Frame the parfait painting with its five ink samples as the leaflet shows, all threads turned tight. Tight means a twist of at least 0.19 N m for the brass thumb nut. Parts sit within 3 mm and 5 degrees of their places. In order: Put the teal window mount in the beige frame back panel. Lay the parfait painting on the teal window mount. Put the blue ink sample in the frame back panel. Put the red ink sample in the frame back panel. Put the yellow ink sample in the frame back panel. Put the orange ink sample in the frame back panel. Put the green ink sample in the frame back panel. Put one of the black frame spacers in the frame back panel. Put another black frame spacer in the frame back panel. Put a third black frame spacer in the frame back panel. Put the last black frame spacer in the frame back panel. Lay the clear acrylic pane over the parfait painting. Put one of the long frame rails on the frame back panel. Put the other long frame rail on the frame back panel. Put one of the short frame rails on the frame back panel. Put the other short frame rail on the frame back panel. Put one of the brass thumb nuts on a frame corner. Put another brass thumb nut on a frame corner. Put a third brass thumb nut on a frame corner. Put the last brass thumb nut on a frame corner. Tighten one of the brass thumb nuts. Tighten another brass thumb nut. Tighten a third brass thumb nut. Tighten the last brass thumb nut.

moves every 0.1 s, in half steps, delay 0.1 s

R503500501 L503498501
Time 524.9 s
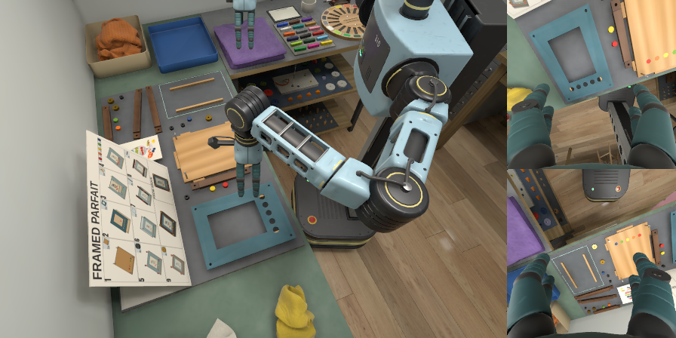C557 R494628458500600500496500400112t519434631i519566631m481566631r481434631e543586516 L496655346500600500503500600112t519566631i519434631m481434631r481566631e558609301

B500499502
B501498508
B502496518
B503494527
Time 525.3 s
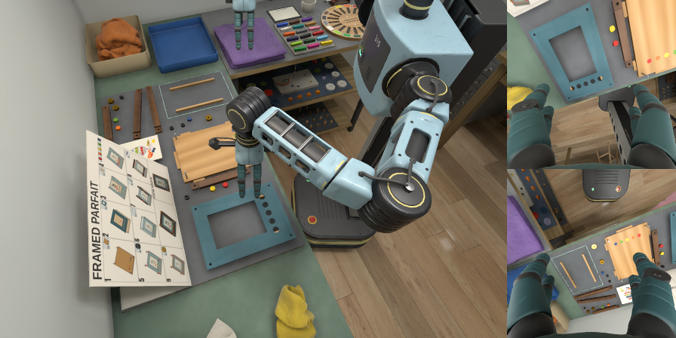C557 R493628457500600500498500400112t519434631i519566631m481566631r481434631e542586516 L497654345500600500502500600112t519566631i519434631m481434631r481566631e558609301

B504491536
B505489544
B507487552
B508485559
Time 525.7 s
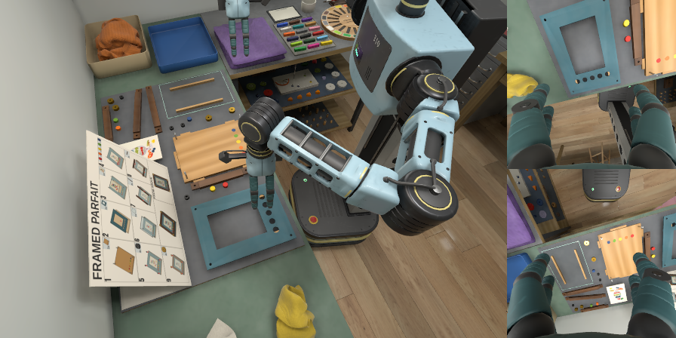C557 R488628448500600500508500400112t519434631i519566631m481566631r481434631e532586512 L504654337500600500491500600112t519566631i519434631m481434631r481566631e569609300

B508484566
B508483572
B510482577
B511480581
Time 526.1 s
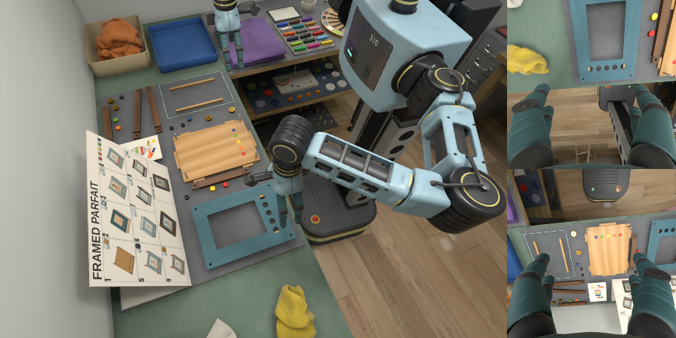C557 R481628431500600500527500404112t519434631i519566631m481566631r481434631e513586502 L518654325500600500472500596112t519566631i519434631m481434631r481566631e588609301

B511480584
B511479586
B511479587
B511479587
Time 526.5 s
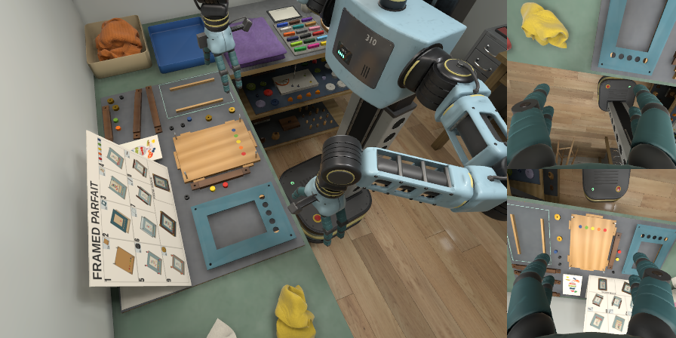C557 R478628405500600500552500415112t519434631i519566631m481566631r481434631e487586480 L542654313500600500448500585112t519566631i519434631m481434631r481566631e618609310

B511480587
B511480585
R501498502 B510480582
B510481578
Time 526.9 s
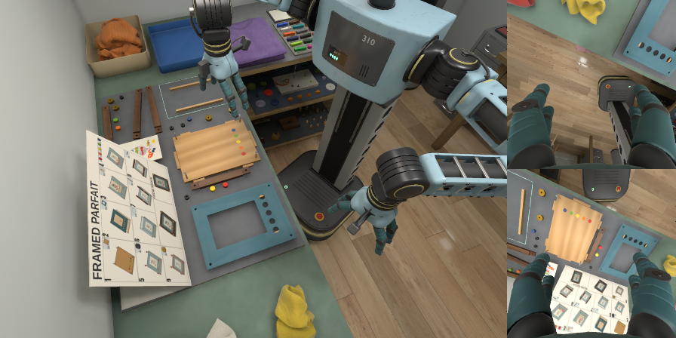C557 R481628381500600500571500430112t519434631i519566631m481566631r481434631e472586457 L565655307500600500429500570112t519566631i519434631m481434631r481566631e640609323

B509482574
B509484569
B508485563
B507486556
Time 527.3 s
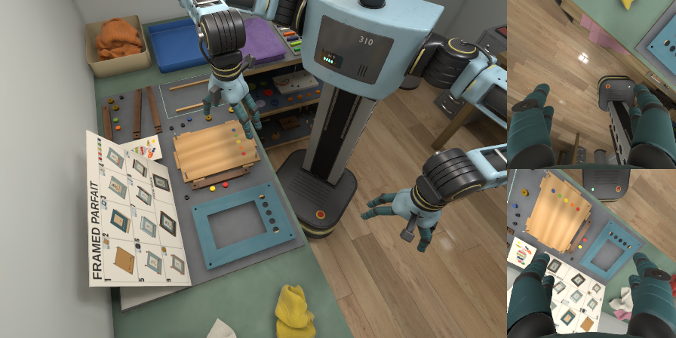C557 R488628363500600500584500445112t519434631i519566631m481566631r481434631e464586435 L585654308500600500416500554112t519566631i519434631m481434631r481566631e655609337

B505488548
B504490539
B504493531
B503495522
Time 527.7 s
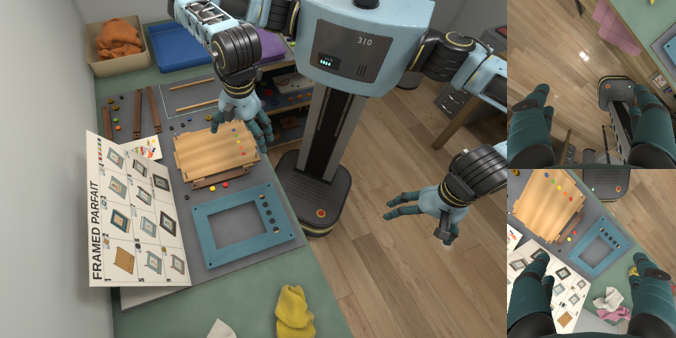C557 R493628354500600500590500456112t519434631i519566631m481566631r481434631e461586422 L596654310500600500410500544112t519566631i519434631m481434631r481566631e663609348

B502497513
hold
hold
hold
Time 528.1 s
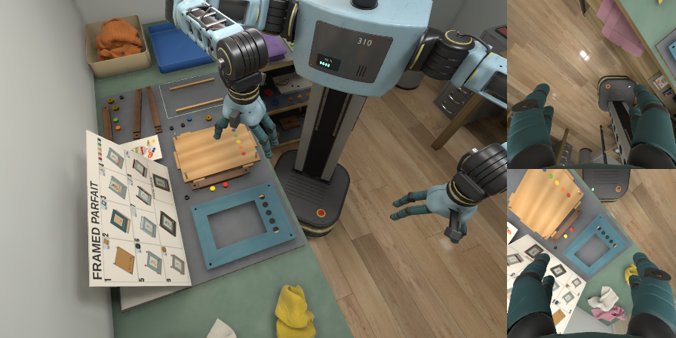C557 R494628351500600500591500458112t519434631i519566631m481566631r481434631e461586419 L599654310500600500409500542112t519566631i519434631m481434631r481566631e664609349

hold
hold
hold
B499505500
B497516500
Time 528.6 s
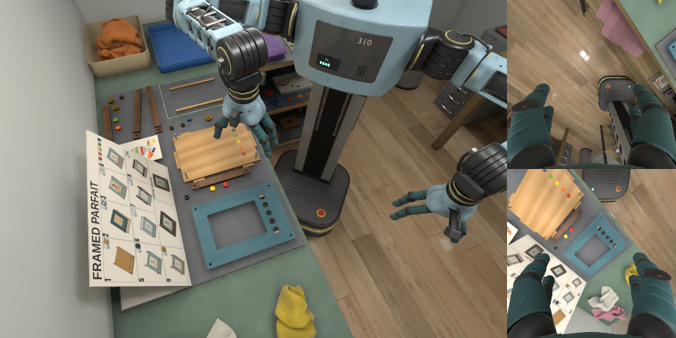C557 R494628351500600500591500458112t519434631i519566631m481566631r481434631e461586419 L599654310500600500409500542112t519566631i519434631m481434631r481566631e664609349

B495529499
B493542498
B491551498
B489558499
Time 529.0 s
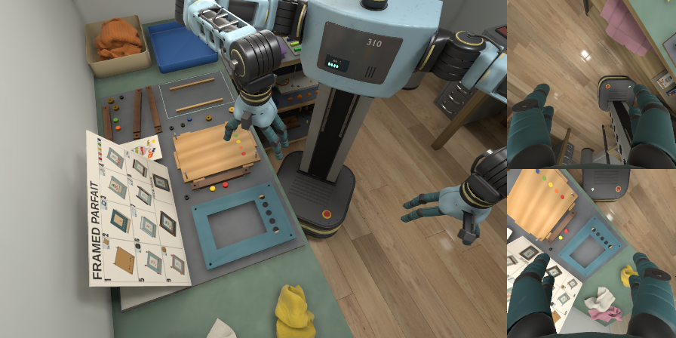C557 R506628349500600500590500457112t519434631i519566631m481566631r481434631e476586415 L610654307500600500409500542112t519566631i519434631m481434631r481566631e679609345

B489560499
B489559498
B490554498
B491547498
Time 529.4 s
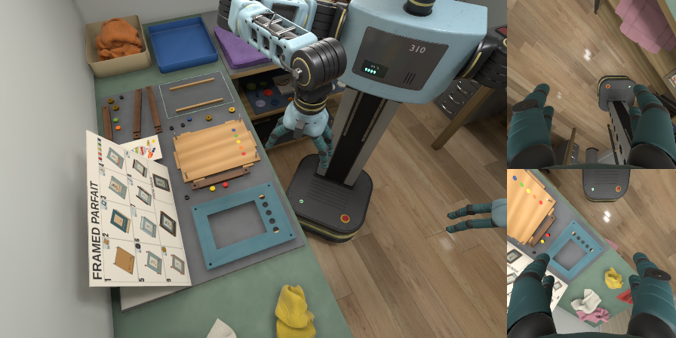C557 R531628342500600500590500457112t519434631i519566631m481566631r481434631e499586410 L634655300500600500410500543112t519566631i519434631m481434631r481566631e702609338

B494537499
B496524499
B498510500
hold
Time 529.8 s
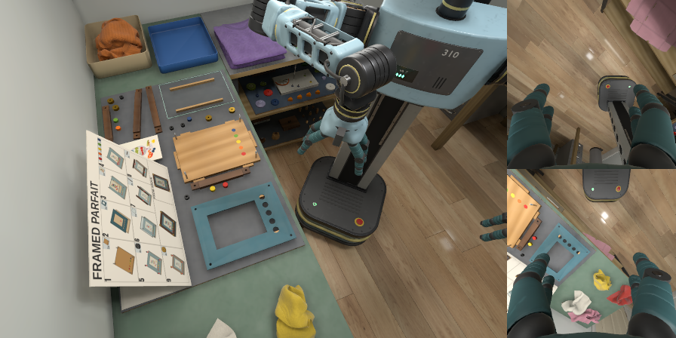C557 R544628339500600500590501457112t519434631i519566631m481566631r481434631e510586408 L648655296500600500410499543112t519566631i519434631m481434631r481566631e712609335

hold
hold
hold
hold
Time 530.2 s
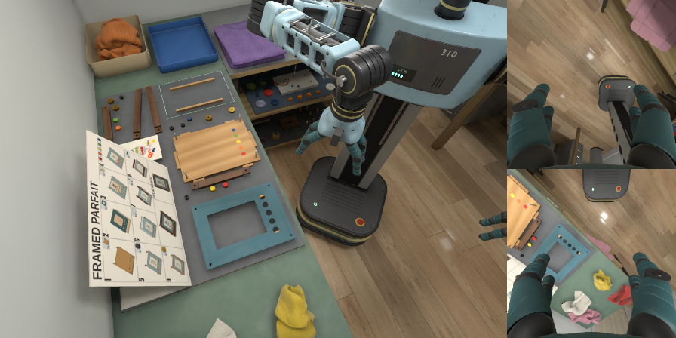C557 R542628340500600500590500457112t519434631i519566631m481566631r481434631e510586407 L646654297500600500410500543112t519566631i519434631m481434631r481566631e712609335

hold
hold
hold
hold
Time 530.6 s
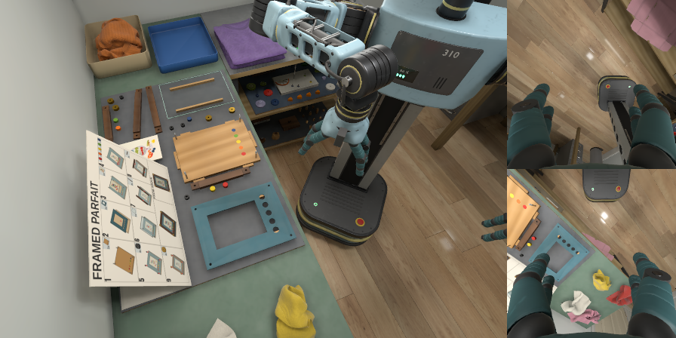C557 R543628339500600500590500457112t519434631i519566631m481566631r481434631e510586407 L647654297500600500410500543112t519566631i519434631m481434631r481566631e712609335

hold
hold
R476492499500510500500t500512500i500488500m500488500r500512500
R446488496500522500500
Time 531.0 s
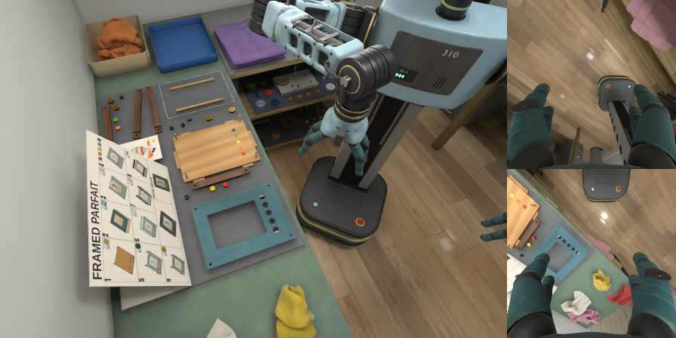C557 R542628339500600500590500456111t519436631i519564631m481564631r481436631e510586407 L647654297500600500410500543112t519566631i519434631m481434631r481566631e712609335

R406486492500540500500t500511500i500489500m500489500r500511500
R377490491500552500500t500510499i500490499m500490499r500510499
R358496487498560501500t500511500i500490500m500490500r500510500e490506513
R352504488499562503500t500510500i500489500m500489500r500511500e494506502
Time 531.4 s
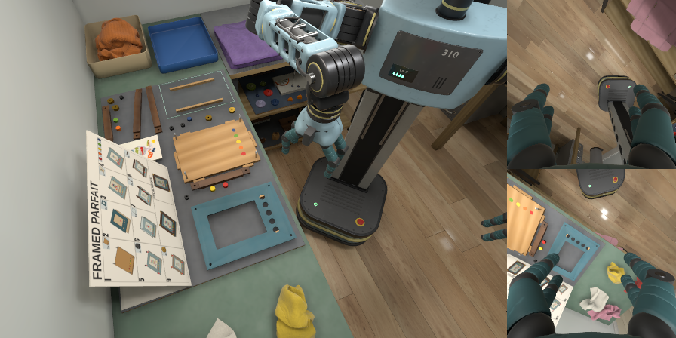C557 R524626337501600500575500434082t519452631i519550631m481550631r481450631e508587410 L647654297500600500410500543112t519566631i519434631m481434631r481566631e712609335

R356520486499562503500t500503500i500494500m500494500r500506500e497512497
R365542489499558503500t500511499i500481499m500481499r500519499e495524489
R385570489499550503500t500503500i500497500m500497500r500503500e494536485
R406594492499540503500t500512499i500484498m500484498r500516498e493540483
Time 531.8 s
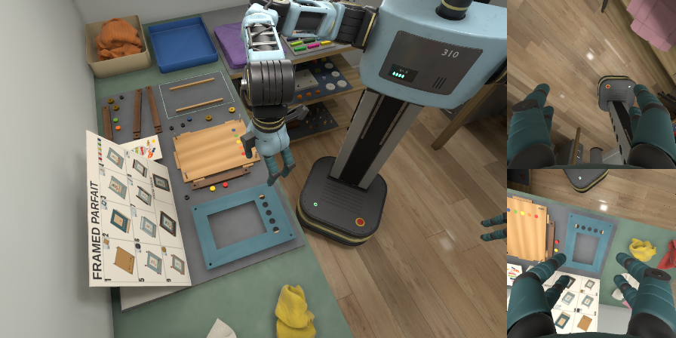C557 R501632334501600500548500412058t519462631i519536631m481536631r481464631e507590409 L647654297500600500410500543112t519566631i519434631m481434631r481566631e712609335

R432610493499528503500t500496500i500506500m500506500r500494500
R454620498499520503500t500496500
R472624501499512503500
R486624502
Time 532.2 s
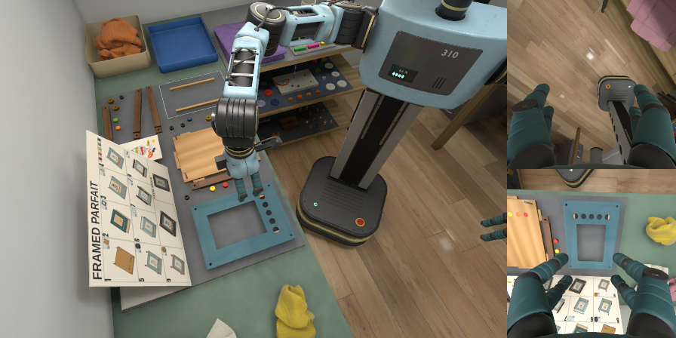C557 R491652332500600500535500406065t519459631i519540631m481540631r481460631e505598408 L647654297500600500410500543112t519566631i519434631m481434631r481566631e712609335

R492622501e496546491
R496622502498502501500e499544487
R499622503
R502620504
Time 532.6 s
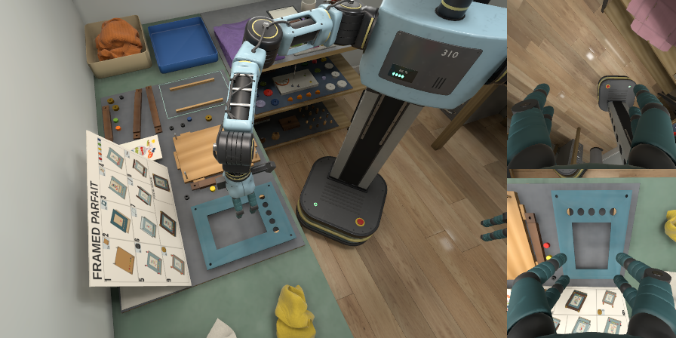C557 R490673332500600500533500406067t519458631i519542631m481542631r481458631e505606407 L647654297500600500410500543112t519566631i519434631m481434631r481566631e712609335

R502620504
R502616504
R503602503
R501580502
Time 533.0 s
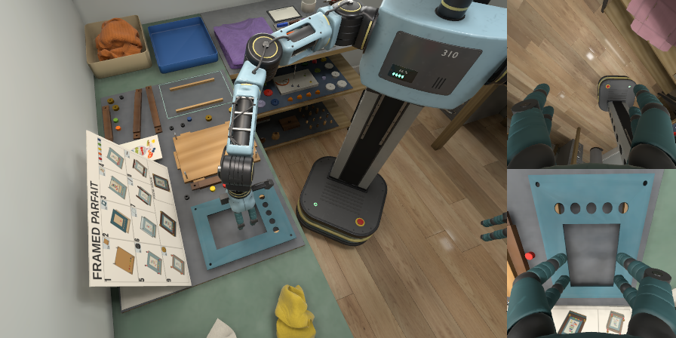C557 R490693333500600500533500406067t519458631i519542631m481542631r481458631e506616404 L647654297500600500410500543112t519566631i519434631m481434631r481566631e712609335

R501548502
R501522502
hold
hold
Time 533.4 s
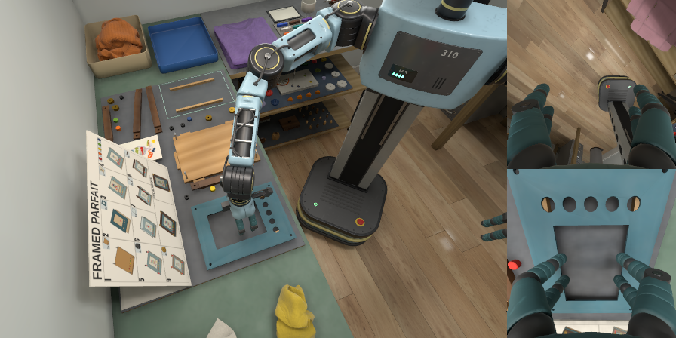C557 R490699332500600500533500406067t519458631i519542631m481542631r481458631e507619403 L647654297500600500410500543112t519566631i519434631m481434631r481566631e712609335

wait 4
R502498504
R502496506
hold
hold
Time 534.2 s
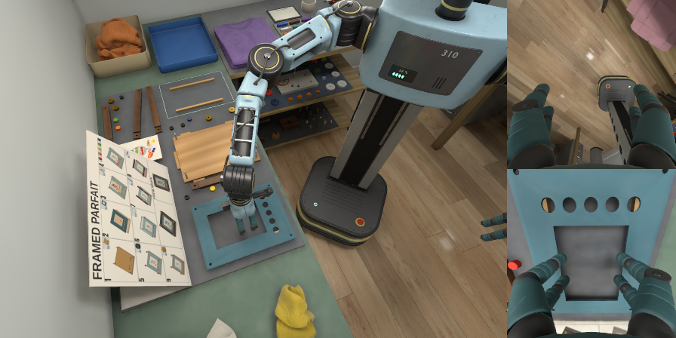C557 R490699333500600500533500406067t519458631i519542631m481542631r481458631e507619404 L647654297500600500410500543112t519566631i519434631m481434631r481566631e712609335

hold
R502518504t500497500i500503500m500503500r500497500
R504536505e510516483
R504544505t500497500
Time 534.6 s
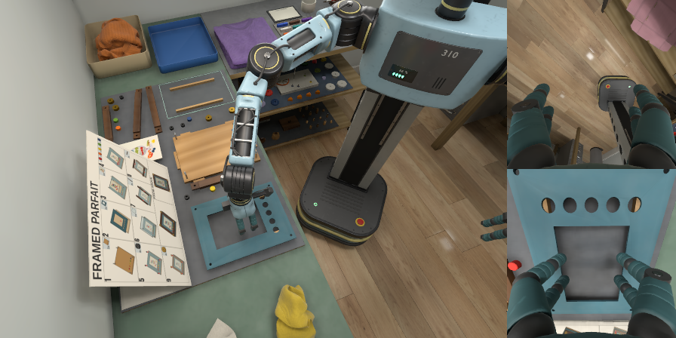C557 R490702333500600500533500406071t519456631i519543631m481543631r481457631e507620403 L647654297500600500410500543112t519566631i519434631m481434631r481566631e712609335

R503536503500500500500
R502524504
R502514504
R501506502
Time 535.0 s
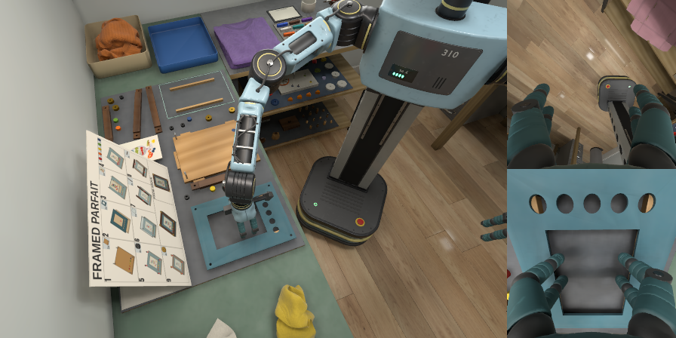C557 R491707333500600500533500406073t519455631i519544631m481544631r481456631e509622402 L647654297500600500410500543112t519566631i519434631m481434631r481566631e712609335

hold
hold
hold
Rt500494500i500506500m500506500r500494500
Rt500491500i500510500m500510500r500490500
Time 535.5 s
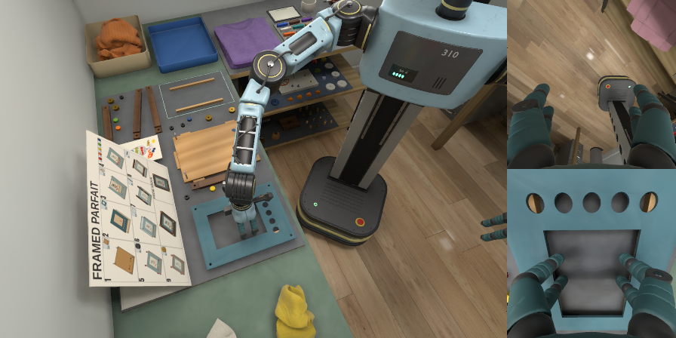C557 R491707333500600500533500406075t519454631i519545631m481545631r481455631e509622402 L647654297500600500410500543112t519566631i519434631m481434631r481566631e712609335

hold
Rt500495500
Ri500505499
Rt500495499i500506499m500506499r500495499
Rt500494499i500507499m500507499r500494499
Rt500493499i500508498m500508498r500493498
Ri500509498m500509498
Rt500492499i500510498r500492498
Rt500492498i500511498m500511498r500492498
Rt500491498i500512497r500491498
Rt500490498i500513497m500512497r500490498
Ri500514497m500513497
R502496504t500489498m500514497r500489498
R502480504t500489497i500515496m500515496r500488497
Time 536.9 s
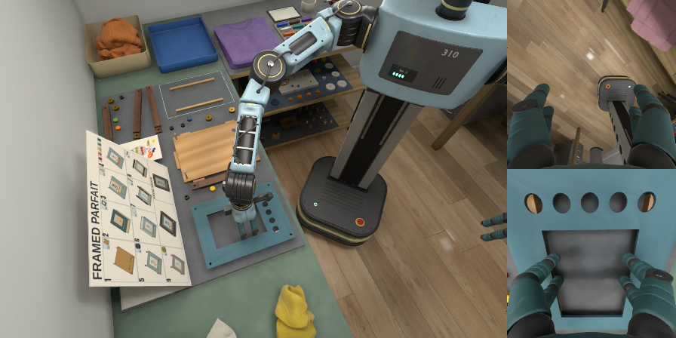C557 R491707333500600500533500406084t519449632i519549632m481549632r481449632e509622402 L647654297500600500410500543112t519566631i519434631m481434631r481566631e712609335

R500460504t500488497i500516496m500516496
R494442518i500517496m500517496r500487497
R488436538t500487496i500518495m500518495
R474440578t500486496i500519495m500519495r500486497
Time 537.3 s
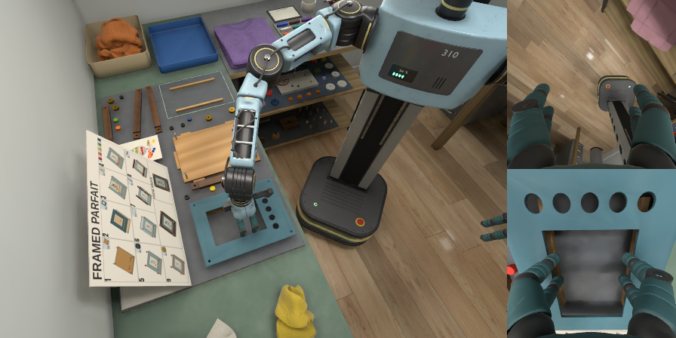C557 R490700335500600500533500406084t519449632i519549632m481549632r481449632e505618406 L647654297500600500410500543112t519566631i519434631m481434631r481566631e712609335

R461450614i500520495r500485497e449460612
R451466644t500485496i500521494m500520494r500484496e452468635
R447478654t500484496i500522494m500521494e464478638
R449488658i500523494m500522494r500483496
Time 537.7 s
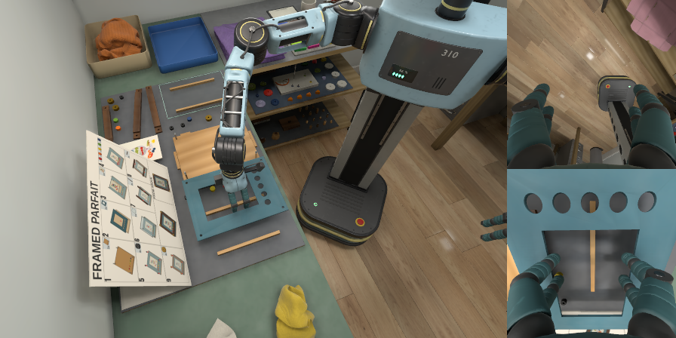C557 R483693353499600499533500406084t519449631i519549632m481550632r481449632e498613421 L647654297500600500410500543112t519566631i519434631m481434631r481566631e712609335

R448494656t500483495i500523493m500523493r500483495
R450500655i500524493m500524493r500482495
R448502651t500482495i500525492m500524492r500481494
R449504649t500481495i500526492m500525492
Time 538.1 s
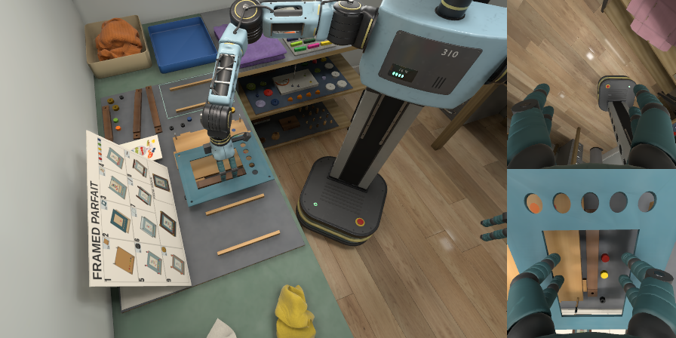C557 R473692382500600499533499406084t519449631i519550632m481550632r481449632e496612451 L647654297500600500410500543112t519566631i519434631m481434631r481566631e712609335

R452506641t500480495i500527492m500526492r500480494
R460512618t500480494i500527491m500527491r500479494
R472516590t500479494i500528491
R483512553i500529490m500528490r500478493
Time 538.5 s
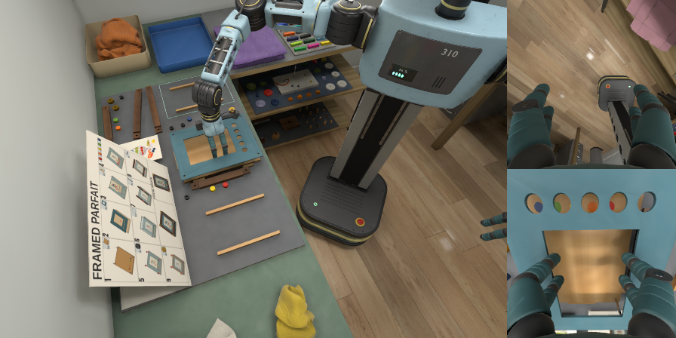C557 R465694403500600499533499406084t518449632i519550632m481550632r481449632e500614466 L647654297500600500410500543112t519566631i519434631m481434631r481566631e712609335

R493506525t500478493i500530489m500529490r500477493
Rt500477493i500531489m500530489
R503498501502500499500r500476493
Rt500476492i500532488m500531488r500475492
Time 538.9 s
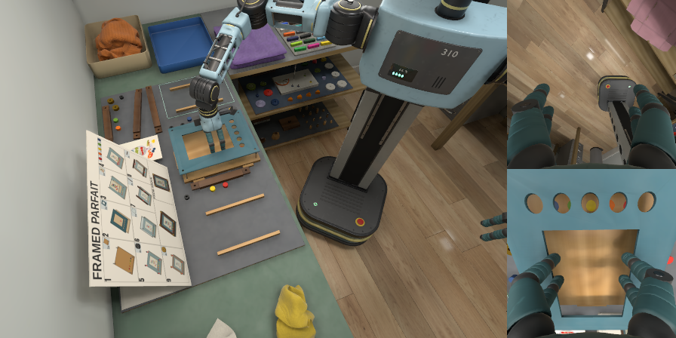C557 R464695406500600500533500406084t518449632i519550632m481550632r481449632e501614468 L646654297500600500410500543112t519566631i519434631m481434631r481566631e712609335

Ri500533488m500532488
Rt500475492i500534487m500533488r500474492
Rm500534488
Rt500474491i500535486m500534487r500473491
Rt501473491i500536486m500535487r500472491
Ri500537485m500536486r500472490
Rt501472490m500537485r500471490
Ri500538484
Rt500471490i500539483m500538484r500470489
Ri500540483m500539484r500469489
Rt500470489i500540482m500539483r500469488
Rt501469489i500541482m500540483r500468488
Rt501469488i500542481m500541482r500467488
Rt501468488i500542480m500541481r500467487
Ri500543480m500542481r500466487
Rt500467487i500544479m500543480r500466486
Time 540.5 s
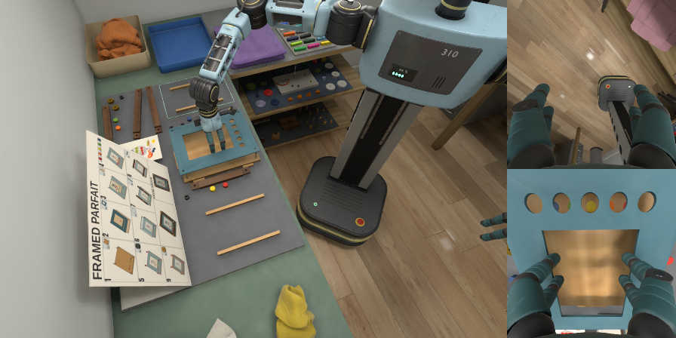C557 R464695405500600501533500406084t519449632i519550632m481550632r481449632e501614467 L647654297500600500410500543112t519566631i519434631m481434631r481566631e712609335

Rr500465486
R504500500t500466486i500545478m500544479
R508504503499500503500r500464485
R508506503m500545478
R506506504r500463484
R503508503
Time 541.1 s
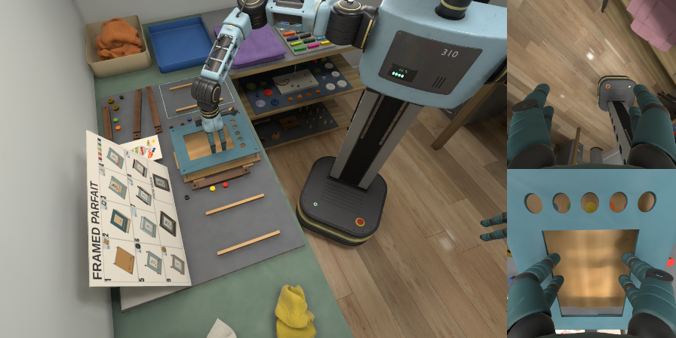C557 R465696406499600500533500406084t519449632i519550632m481550632r481449632e501614468 L647654297500600500410500543112t519566631i519434631m481434631r481566631e712609335

R503512501r500462483
R503512501t501466486
Rr500461482
hold
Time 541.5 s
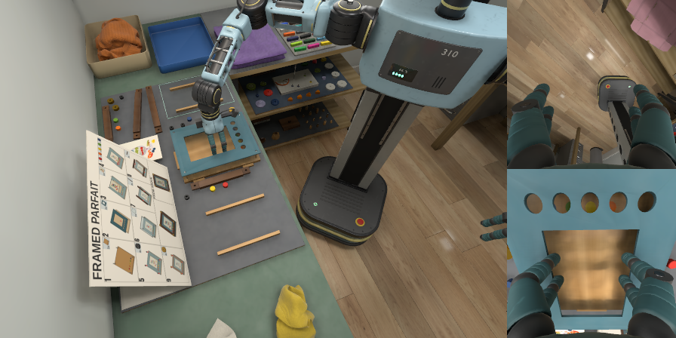C557 R465698406499600500533500406084t519449632i519550632m481550632r481449632e501614467 L646654297500600500410500543112t519566631i519434631m481434631r481566631e712609335

Rr500460482
Rr500459481
hold
R501504502
R501516502r500458480
R503528501
R502534499
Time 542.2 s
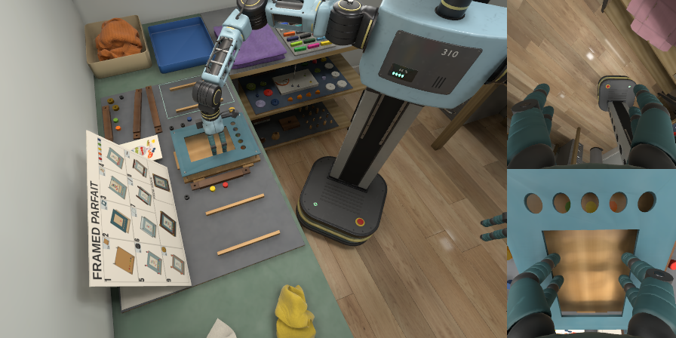C557 R465700406500600500533500406084t519449632i519550632m481550632r481449632e500614466 L647654297500600500410500543112t519566631i519434631m481434631r481566631e712609335

R502530499r500457479
R501520502
hold
hold
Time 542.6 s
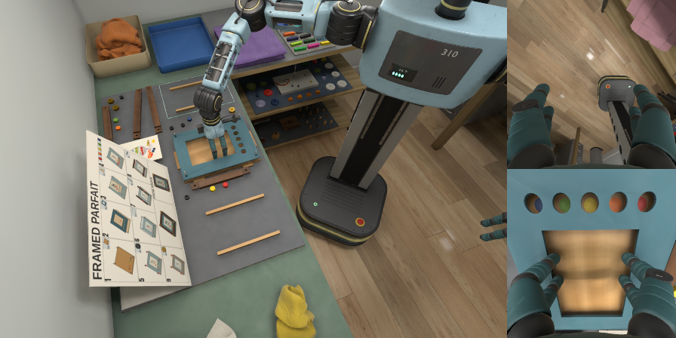C557 R465705406500600500533500406084t519449632i519549632m481550632r481449632e500615465 L646654297500600500410500543112t519566631i519434631m481434631r481566631e712609335

R503498501r500456478
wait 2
Rt500494498i500509497m500510497r500491497
Rt500501499i500501499m500501499r500500499
Rt500503499i500498499m500498499r500503499
Rt500505500i500496500m500496500r500505500
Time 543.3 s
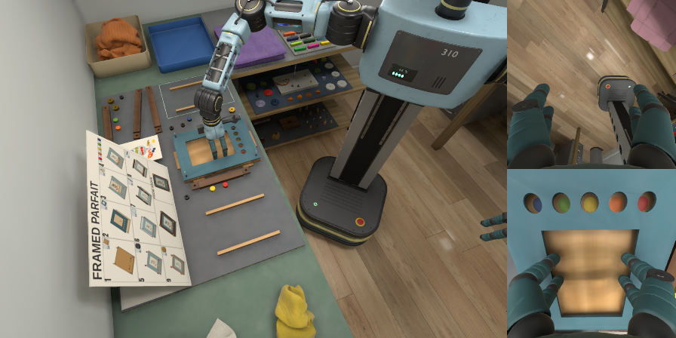C557 R465705406499600500533500406083t519450631i519549631m481549631r481450631e500615465 L647654297500600500410500543112t519566631i519434631m481434631r481566631e712609335

Rt500506500i500495500m500495500r500506500
Rt500507501i500491501m500492501r500509501
Rt500516500i500477499m500477499r500524499
Rt500501500i500499500m500499500r500501500
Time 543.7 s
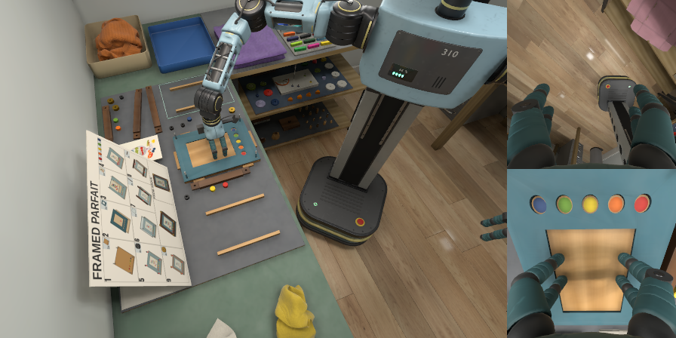C557 R465705406499600500533500406064t519459631i519540632m481540632r481460631e500615465 L647654297500600500410500543112t519566631i519434631m481434631r481566631e712609335

hold
Ri500511500
R501500502
hold
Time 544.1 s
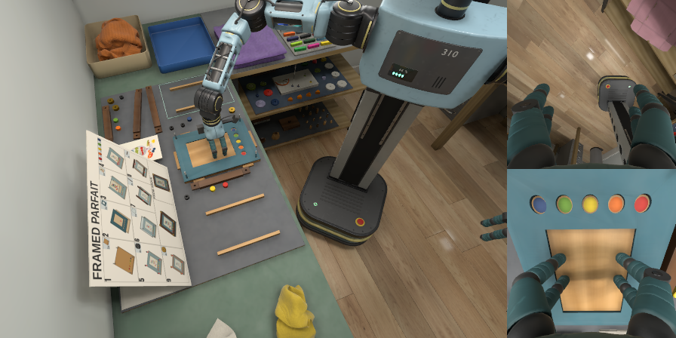C557 R465705406499600500533500406070t519457631i519543631m481543631r481457631e500615465 L647654297500600500410500543112t519566631i519434631m481434631r481566631e712609335

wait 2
Rt500499500m500501500
R503498501t500491500i500508500m500509500r500492500
Rt500475497i500526496m500526496r500474497
Rt500460488i500537490m500538490r500461489
